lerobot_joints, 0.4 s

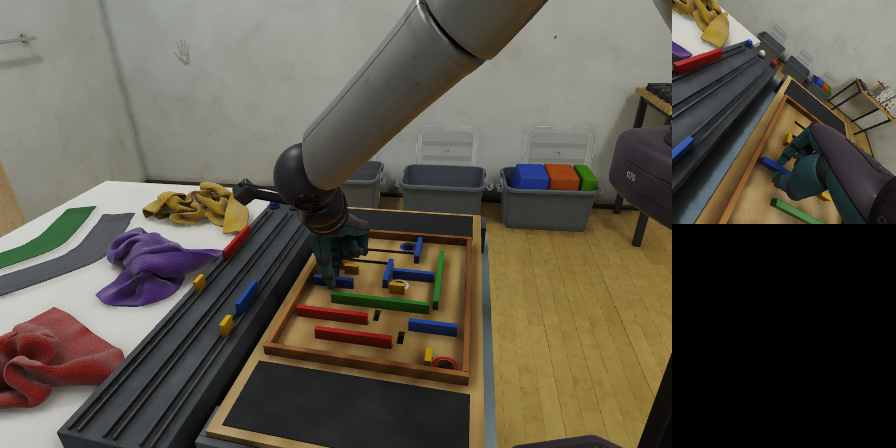R joints -23 69 -42 88 8 46 106, 521 -152 84, 1 2 -100, -40 -91 -2, 4, tips 15 32 124, 16 58 126, 7 44 67, -10 42 60, -22 40 54. Torso joints 770. Base. Camera 561 451 481, -7 -89 -45, -99 11 -6
{"j1.pos": -22.8, "j2.pos": 68.7, "j3.pos": -41.8, "j4.pos": 88.0, "j5.pos": 8.3, "j6.pos": 46.2, "j7.pos": 106.4, "grip.pos": 4, "thumb_x.pos": 15.0, "thumb_y.pos": 32.2, "thumb_z.pos": 124.4, "index_x.pos": 16.0, "index_y.pos": 57.6, "index_z.pos": 125.9, "middle_x.pos": 6.5, "middle_y.pos": 43.8, "middle_z.pos": 67.1, "ring_x.pos": -10.4, "ring_y.pos": 41.6, "ring_z.pos": 60.0, "little_x.pos": -21.8, "little_y.pos": 40.0, "little_z.pos": 54.3, "t1.pos": 770.0, "forward.pos": 0.0, "left.pos": 0.0, "turn_left.pos": 0.0}

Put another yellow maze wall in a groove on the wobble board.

{"j1.pos": -23.1, "j2.pos": 64.6, "j3.pos": -42.6, "j4.pos": 88.9, "j5.pos": 4.4, "j6.pos": 43.3, "j7.pos": 99.4, "grip.pos": 13, "thumb_x.pos": 15.0, "thumb_y.pos": 26.9, "thumb_z.pos": 124.4, "index_x.pos": 15.0, "index_y.pos": 66.1, "index_z.pos": 125.4, "middle_x.pos": 6.6, "middle_y.pos": 43.8, "middle_z.pos": 70.0, "ring_x.pos": -10.4, "ring_y.pos": 41.5, "ring_z.pos": 62.9, "little_x.pos": -20.9, "little_y.pos": 39.0, "little_z.pos": 58.5, "t1.pos": 770.0, "forward.pos": -0.1, "left.pos": -0.1, "turn_left.pos": 0.0}
